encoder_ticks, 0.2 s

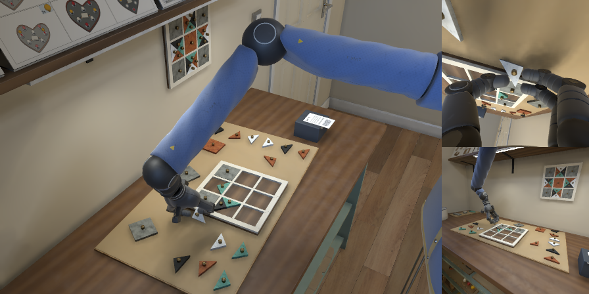R joints 101 3 -136 77 -79 18 155, 814 -140 46, -12 -48 -87, 99 0 -14, 20, tips 0 -22 159, 15 21 160, -15 21 160. Torso joints 775. Base. Camera 444 764 1004, 24 -77 -58, -96 -29 -1
3200,2077,501,2928,1152,2251,3817,20,0,-22,159,15,21,160,-15,21,160,775,0,0,2048

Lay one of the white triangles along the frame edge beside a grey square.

3193,2072,495,2921,1146,2250,3815,12,0,-15,159,15,16,160,-15,16,160,775,0,0,2048
